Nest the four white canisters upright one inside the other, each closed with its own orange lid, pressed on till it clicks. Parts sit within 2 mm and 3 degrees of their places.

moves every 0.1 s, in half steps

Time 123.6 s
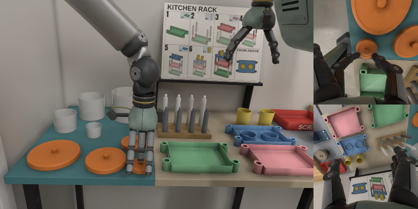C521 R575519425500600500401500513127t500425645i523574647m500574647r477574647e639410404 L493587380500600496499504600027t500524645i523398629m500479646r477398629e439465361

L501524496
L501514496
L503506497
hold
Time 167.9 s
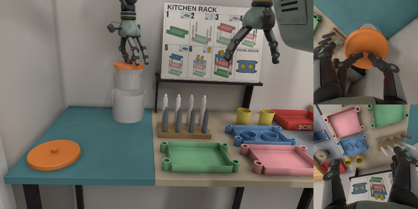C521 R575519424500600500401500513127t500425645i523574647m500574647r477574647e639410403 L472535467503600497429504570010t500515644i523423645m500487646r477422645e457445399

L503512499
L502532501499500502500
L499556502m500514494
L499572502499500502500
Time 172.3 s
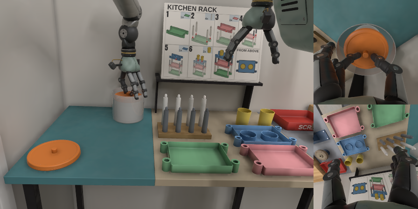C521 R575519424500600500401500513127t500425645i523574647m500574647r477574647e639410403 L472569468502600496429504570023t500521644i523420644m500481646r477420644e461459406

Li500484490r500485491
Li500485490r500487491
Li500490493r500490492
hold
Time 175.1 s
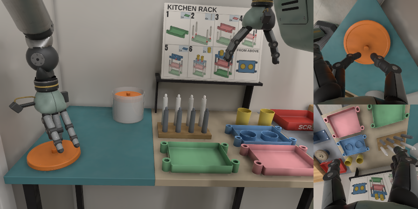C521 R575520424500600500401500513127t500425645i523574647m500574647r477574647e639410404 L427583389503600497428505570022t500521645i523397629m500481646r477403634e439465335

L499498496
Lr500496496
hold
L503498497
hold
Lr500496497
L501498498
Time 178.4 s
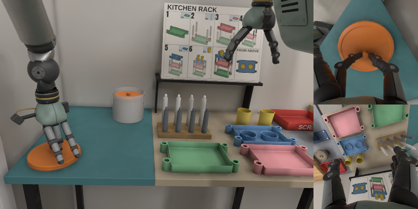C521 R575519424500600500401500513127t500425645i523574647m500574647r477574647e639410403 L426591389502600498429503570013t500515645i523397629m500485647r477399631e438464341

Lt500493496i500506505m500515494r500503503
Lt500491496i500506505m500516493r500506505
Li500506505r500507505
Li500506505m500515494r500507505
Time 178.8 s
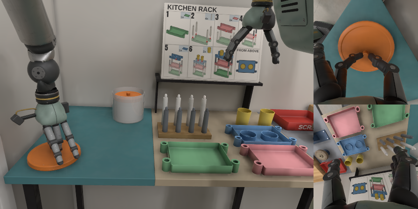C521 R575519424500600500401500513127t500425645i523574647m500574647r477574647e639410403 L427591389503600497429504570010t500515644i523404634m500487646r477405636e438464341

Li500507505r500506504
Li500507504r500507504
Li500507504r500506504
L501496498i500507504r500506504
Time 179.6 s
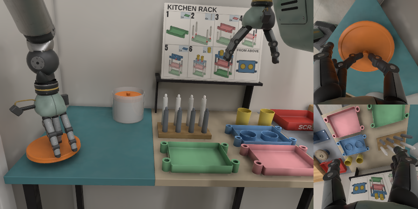C521 R575519424500600500401500513127t500425645i523574647m500574647r477574647e639410404 L427583391503600497429504570010t500515644i523420644m500487646r477417643e438461337

L533420548i500498499m500507498r500498499
L541428563t500495498m500509497r500499499
L548438576t500493497i500499500m500511496
L548448580t500492497i500502501m500512495r500501500
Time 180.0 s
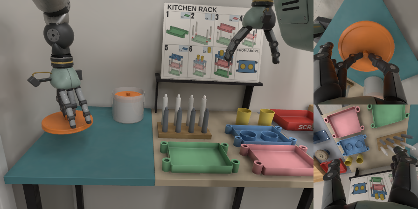C521 R575519424500600500401500513127t500425645i523574647m500574647r477574647e639410404 L435567404502600498429503570011t500515645i523418643m500487647r477416642e438460341

L552456581t500493497i500504502m500510496r500503502
L552462581t500496499i500501500m500507498
L555464584i500498499r500501500
L553470584i500495498r500498498
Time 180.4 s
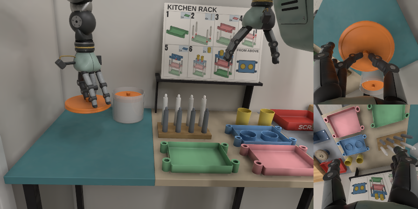C521 R575519424500600500401500513127t500425645i523574647m500574647r477574647e639410404 L446559423503600497429504570011t500515645i523420644m500487647r477418644e438460357

L555476584i500495498
L556480589
Re494502500 L555484586e531492596
L555486586i500499499r500498499
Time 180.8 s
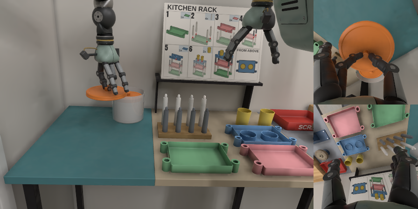C521 R575519425500600500401500513127t500425645i523574647m500574647r477574647e639410403 L457556442503600497429504570011t500515645i523415642m500487647r477416642e443460376

L553488590
L557498587
L550506574
L542510561e546502569
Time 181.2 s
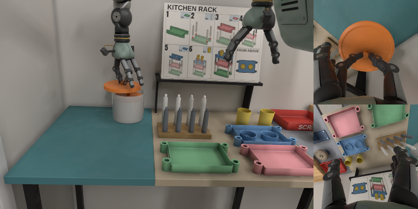C521 R575519425500600500401500513127t500425645i523574647m500574647r477574647e639410403 L468555461502600497429504570011t500515645i523414641m500487647r477414641e453459395

L527514540e534500551
L516512522
L506508506
hold
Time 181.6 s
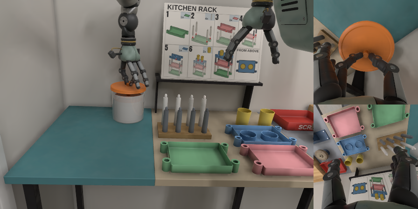C521 R575519424500600500401500513127t500425645i523574647m500574647r477574647e639410403 L472558467502600497429504570011t500515645i523414641m500487647r477414641e458460402

hold
hold
L503506499500500500500
L503516499
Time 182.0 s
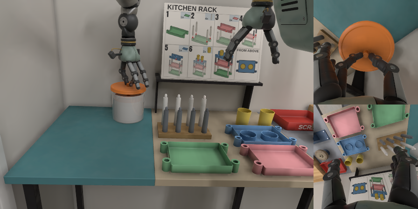C521 R575519424500600500401500513127t500425645i523574647m500574647r477574647e639410403 L472559467502600497429504570011t500515645i523414641m500487647r477414641e458460402

L503518499
L501510498
L501504496
hold
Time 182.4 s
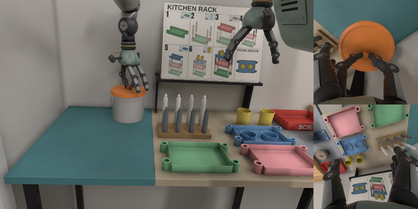C521 R575519425500600500401500513127t500425645i523574647m500574647r477574647e639410403 L472562468502600497429504570011t500515645i523414641m500487647r477414641e459461403

hold
hold
L503500499
L503504499
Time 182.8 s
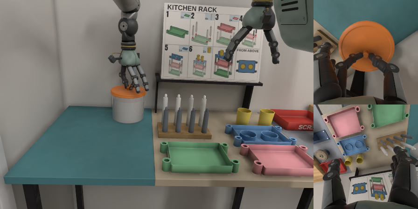C521 R575519424500600500401500513127t500425645i523574647m500574647r477574647e639410403 L472563468502600497429504570011t500515645i523414641m500487647r477414641e459461403

L503508499
L503508497
L503510497498500499500t500495498i500501500m500508497
L501512496t500494497i500503501m500510496r500503502
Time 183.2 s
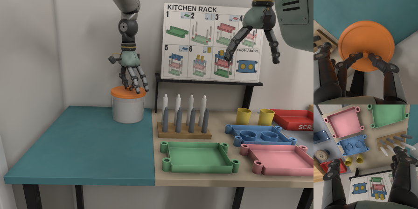C521 R575519424500600501401500513127t500425645i523574647m500574647r477574647e639410403 L472563468502600497429504570011t500515644i523415641m500487647r477414641e459462403

Lt500493497i500505502m500511495r500505503
Lt500492497i500505503m500513495r500506503
Lm500515494r500505502
Lt500492498i500503502
Lr500502501
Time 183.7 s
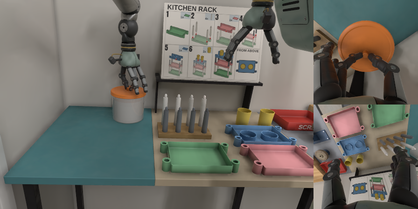C521 R575519424500600500401500513127t500425645i523574647m500574647r477574647e639410403 L472564468502600497429504570010t500514644i523421644m500487646r477421644e459462403

L503502497i500502501
L503498497
L503494497
L503492497500500500500
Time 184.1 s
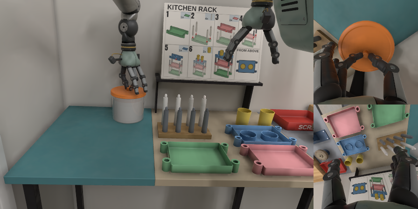C521 R575520425500600500401500513127t500425645i523574647m500574647r477574647e639410403 L472563468502600496429504570010t500515645i523422645m500487646r477422645e459462403

L503490497m500513495
Lt500493497m500511496
Lt500492497m500512495
Lt500491496m500514494
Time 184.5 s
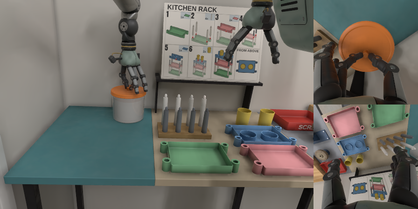C521 R575519424500600500401500513127t500425645i523574647m500574647r477574647e639410403 L472563468502600496429504570010t500515645i523422645m500487647r477422645e459462403

L501496496m500515494
Lt500490496
hold
L503498497
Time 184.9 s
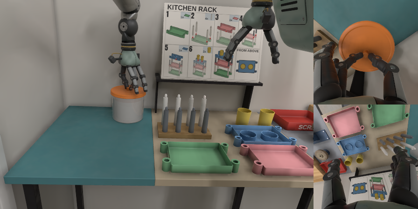C521 R575519425500600500401500513127t500425645i523574647m500574647r477574647e639410403 L472563468502600496429504570010t500515645i523422645m500487647r477422645e459462403

L503500497
hold
Lt500492497m500513495
L501498496t500493497m500511495
Lt500496498m500507497
Li500497498r500497498
Li500495497r500495497
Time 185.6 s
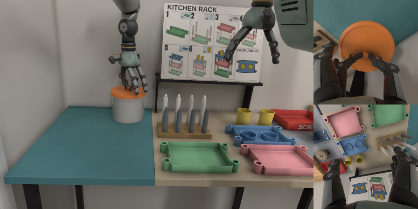C521 R575519424500600500401500513127t500425645i523574647m500574647r477574647e639410403 L472563467502600496429504570011t500515644i523421644m500487647r477421644e459462403

Li500494497r500494497
hold
Li500497498m500507498r500496499
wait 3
Lt500497499m500504498r500500499
Lt500499500m500501500r500500499
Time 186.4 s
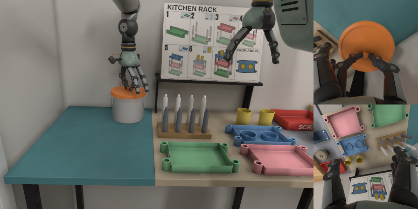C521 R575519424500600500401500513127t500425645i523574647m500574647r477574647e639410403 L472563467502600496429504570011t500515644i523415641m500486647r477414641e459462403

Lt500501500m500499500r500499500
Lr500499500
Lt500501500m500499500
Lt500502500m500499500
Lt500505500m500496500
hold
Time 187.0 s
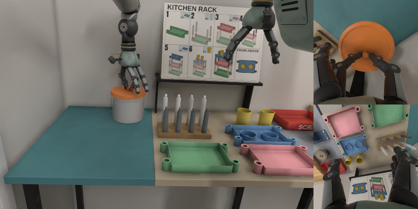C521 R575519424500600500401500513127t500425645i523574647m500574647r477574647e639410403 L472563467502600496429504570018t500518645i523415641m500483647r477414641e459462403

Lt500505500
Lt500504500
hold
L501496496
hold
Lt500499500i500497499r500497498
Lt500498500i500491495r500491494
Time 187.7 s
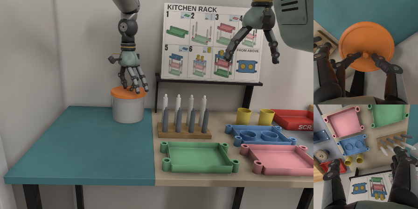C521 R575519424500600500401500513127t500425645i523574647m500574647r477574647e639410403 L472563467502600496429504570024t500522644i523414641m500481647r477413641e459462403

Li500490494r500489492
Li500489492r500490492
L503490499t500503500i500491493m500497499r500492493
L503470499t500506500i500493495m500493499r500494495
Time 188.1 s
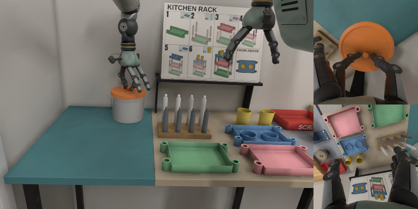C521 R575519424500600500401500513127t500425645i523574647m500574647r477574647e639410403 L472563467502600496429504570023t500521644i523402633m500481647r477402632e459462403

L503446497m500494500e498472499
L501422496i500498498e499452497
L501410496e503444499
L501418496m500499500e506452502
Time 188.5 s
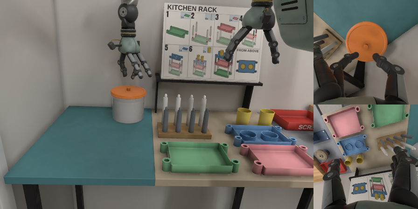C521 R575520424500600500401500513127t500425645i523574647m500574647r477574647e639410403 L472548467502600497429504570034t500526644i523398630m500475647r477398629e457453401

L503442497e506464502
L503470497
L501492496
hold
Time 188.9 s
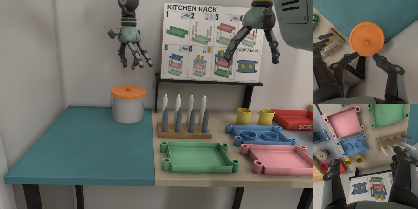C521 R575519424500600500401500513127t500425645i523574647m500574647r477574647e639410403 L472540467502600497429504570035t500527644i523398629m500475647r477398629e458448400

hold
hold
hold
hold
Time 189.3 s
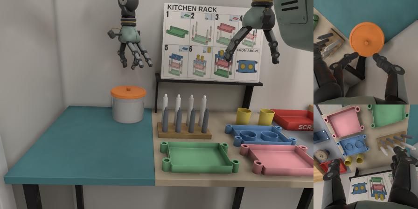C521 R575519424500600500401500513127t500425645i523574647m500574647r477574647e639410403 L472540467502600496429504570035t500527644i523398629m500474647r477398629e458448400

hold
hold
hold
hold
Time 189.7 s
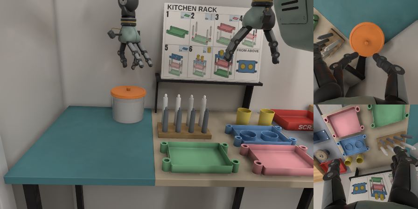C521 R575519425500600500401500513127t500425645i523574647m500574647r477574647e639410403 L472541467502600496429504570035t500527644i523398629m500474647r477398629e458448400

done
